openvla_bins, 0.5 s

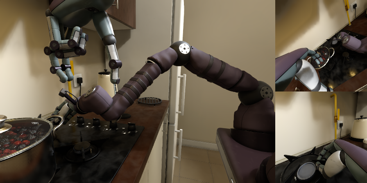R -337 122 623, -72 68 9, -31 -43 85, 0, tips 18 39 136, 21 55 139, 3 50 141, -14 52 134, -27 53 121. L -90 -30 288, 0 98 21, 95 6 -29, 86, tips 15 9 140, 23 -93 141, 6 -92 141, -9 -32 70, -22 -32 63. Camera 314, 0 -98 -21

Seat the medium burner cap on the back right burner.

175 90 168 128 128 129 0 128 128 128 128 128 128 128 128 128 128 128 128 128 128 128 128 128 128 128 128 128 188 128 127 127 128 128 128 128 127 128 128 128 128 128 128 127
